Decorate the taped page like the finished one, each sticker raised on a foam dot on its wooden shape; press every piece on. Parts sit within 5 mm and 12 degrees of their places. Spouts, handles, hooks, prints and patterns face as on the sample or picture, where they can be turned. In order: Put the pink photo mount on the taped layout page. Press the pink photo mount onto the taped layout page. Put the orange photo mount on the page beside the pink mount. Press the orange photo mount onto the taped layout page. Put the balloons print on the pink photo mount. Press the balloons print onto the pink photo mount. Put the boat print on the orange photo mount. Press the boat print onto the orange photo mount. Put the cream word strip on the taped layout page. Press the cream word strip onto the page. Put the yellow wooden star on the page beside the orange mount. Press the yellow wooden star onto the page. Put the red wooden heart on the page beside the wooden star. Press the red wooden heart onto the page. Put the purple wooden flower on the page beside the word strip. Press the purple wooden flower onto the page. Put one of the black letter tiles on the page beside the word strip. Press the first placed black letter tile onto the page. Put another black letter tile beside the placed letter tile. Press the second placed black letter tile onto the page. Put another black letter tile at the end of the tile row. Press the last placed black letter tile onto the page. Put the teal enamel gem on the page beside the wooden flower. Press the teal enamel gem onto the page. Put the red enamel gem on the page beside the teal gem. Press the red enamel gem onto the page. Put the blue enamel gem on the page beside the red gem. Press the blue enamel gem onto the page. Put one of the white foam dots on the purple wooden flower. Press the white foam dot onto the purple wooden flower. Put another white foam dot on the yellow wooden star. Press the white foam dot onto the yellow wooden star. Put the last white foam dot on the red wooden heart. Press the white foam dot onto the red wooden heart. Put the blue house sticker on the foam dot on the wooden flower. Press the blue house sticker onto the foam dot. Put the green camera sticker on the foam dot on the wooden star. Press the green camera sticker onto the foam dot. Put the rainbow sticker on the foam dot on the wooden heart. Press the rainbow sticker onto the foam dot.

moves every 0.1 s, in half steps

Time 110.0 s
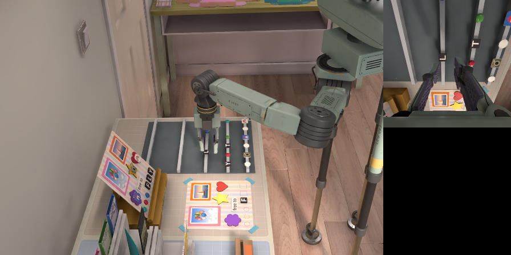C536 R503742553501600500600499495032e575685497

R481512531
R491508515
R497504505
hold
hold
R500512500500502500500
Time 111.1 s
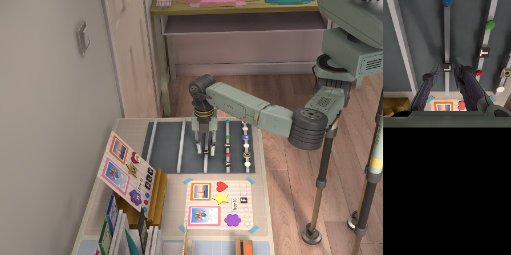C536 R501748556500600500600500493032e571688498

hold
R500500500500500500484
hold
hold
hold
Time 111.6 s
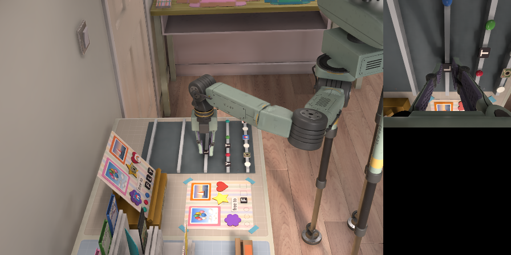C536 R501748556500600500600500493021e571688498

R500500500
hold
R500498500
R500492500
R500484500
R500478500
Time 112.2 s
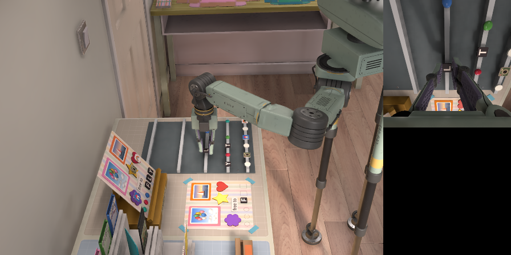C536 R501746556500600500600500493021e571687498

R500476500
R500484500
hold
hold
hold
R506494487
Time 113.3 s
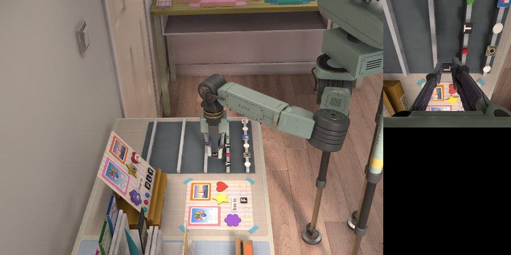C536 R510741542500600500600500493021e583686494

R550496417
R550500417
R549502419
R549504419
R547510423
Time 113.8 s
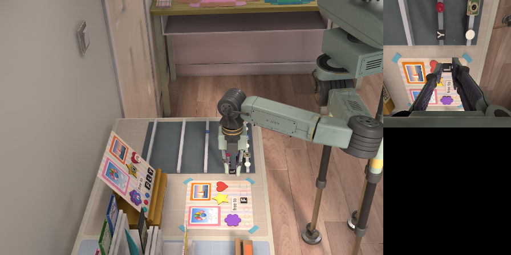C536 R523741520500600501600500493021e605689489

R541518431
R532526446
R521532464
R512532479
R506528492
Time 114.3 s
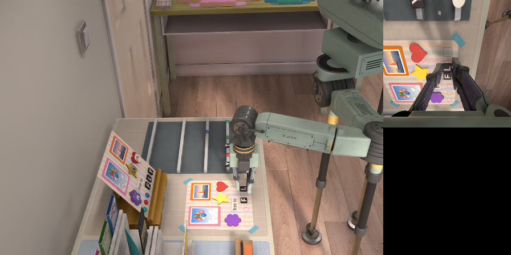C536 R529749509500600500600500493021e617694488

R501520498
R500514500
R500510500
R500508500
hold
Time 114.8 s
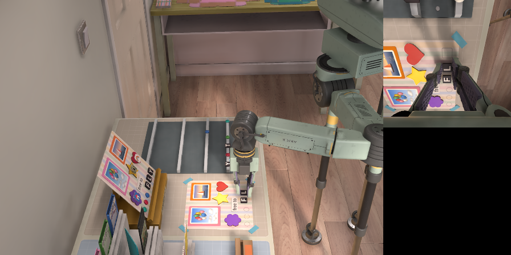C536 R529752509500600500600500493021e617696488

hold
R500500500
hold
R500500500500498500510
R500500500500498500506
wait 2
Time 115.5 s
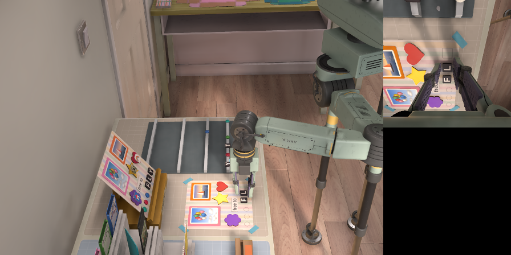C536 R529752509500600500600500494027e617696488

R500498500
R500490500
R503482499
R520482496499500488500
R534490494498500477500
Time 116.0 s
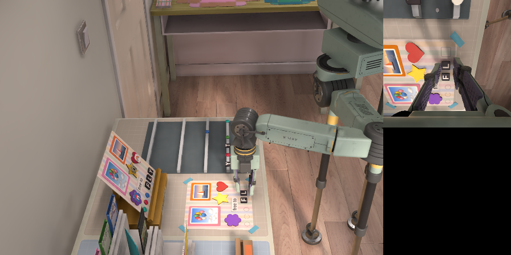C536 R531749509503600500600497494027e617694488

R527500495500502480500
R510510498
R501516498
R497516501
R499512502
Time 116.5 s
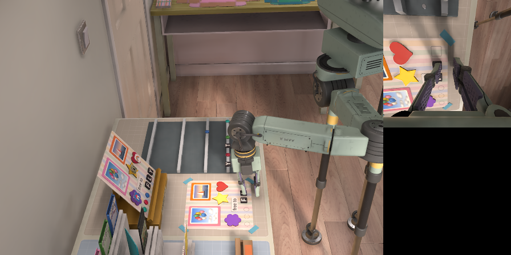C536 R534751508512599500599488493026e615693488

R500510500498500499500
hold
hold
R502500501
R500490500502500501500
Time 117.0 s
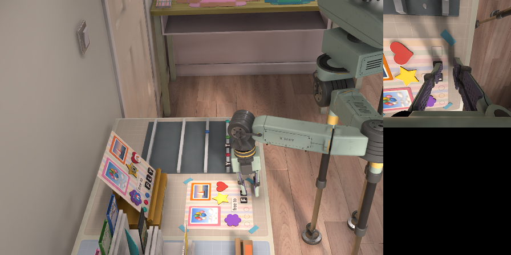C536 R534751508511599499599489494026e615693488

R499480502501500512500
R499472506501500522505
R493466521500500518500
R482464538
R469472561
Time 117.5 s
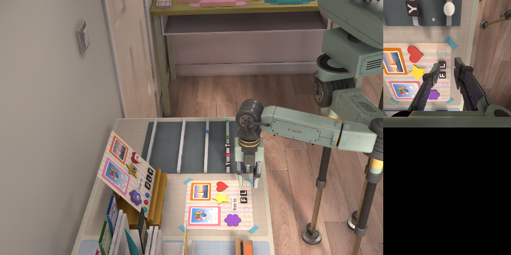C536 R532743512500600500600500493032e619692488

R463484575
R459494583
R459500583
R466504568
R470506559
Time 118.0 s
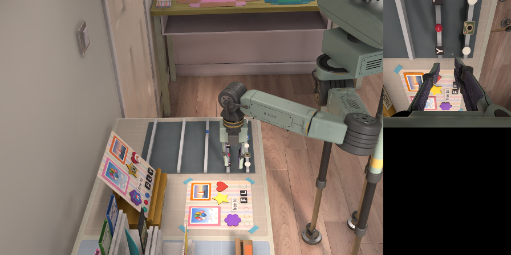C536 R522742533500600499600500493032e601687490

R479510541
R487512527
R493510514
R497504505
hold
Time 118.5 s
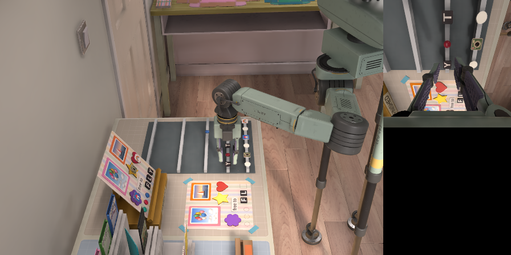C536 R519744539500600500600500494032e595687490

hold
R500514500
R500524500
R500524500
R500514500
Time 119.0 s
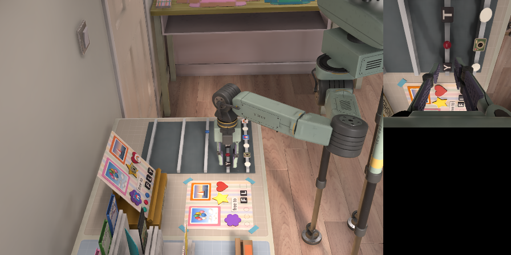C536 R519748539500600500600500493032e595689490

R500506500
hold
hold
R500500500500500500484
hold
hold
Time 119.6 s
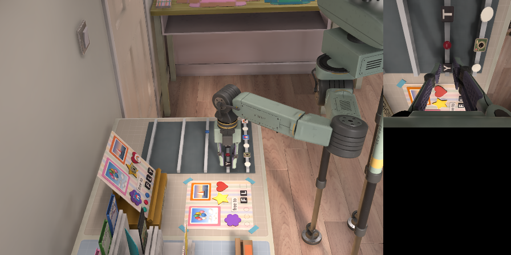C536 R519748539500600500600500493023e595689490

hold
hold
hold
R500496500
R500488500
R500480500
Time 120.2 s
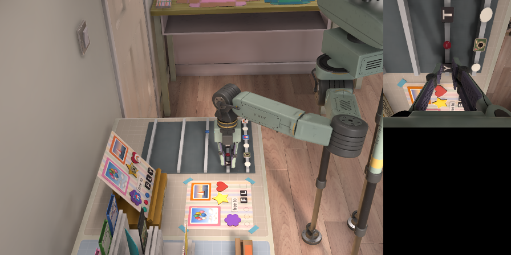C536 R519747539500600500600500493021e595689490

R500476500
R500480500
R500490500
hold
R500500500
hold
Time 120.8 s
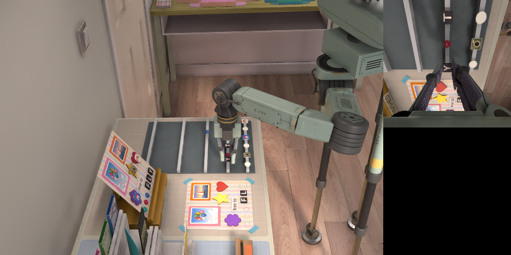C536 R519743539500600500600500493021e595687490

R503498493
R508494482
R517492464
R526492448
R532500436
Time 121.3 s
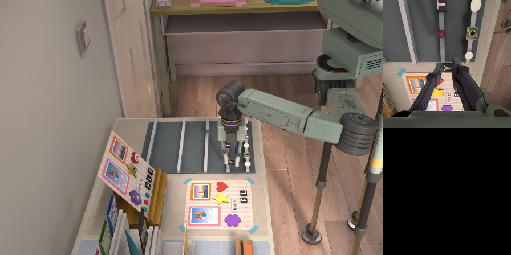C536 R523742532500600500600500493021e602687489

R535508430
R531520433
R523528451
R514534469
R509530485
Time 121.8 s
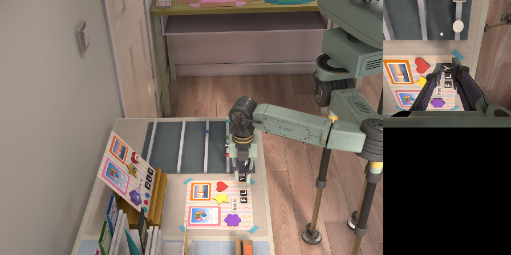C536 R529747518500600500600500493021e614693488

R503524495
R501518498
R500512500
R500508500
R500506500
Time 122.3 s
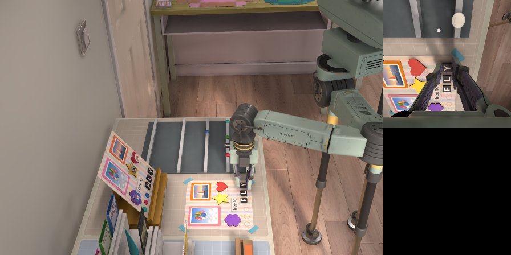C536 R530752517500600500600500493021e615695488

hold
hold
hold
R500500500500500500510
R500500500500500500506
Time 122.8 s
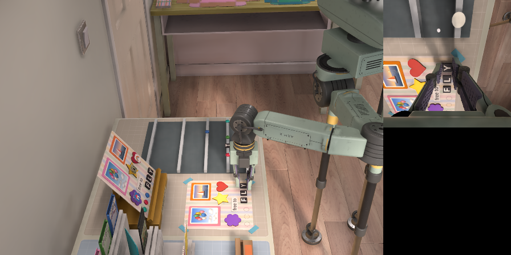C536 R530752517500600500600500493025e615695488

hold
hold
R500494500
R500484500
R510482498501500494500
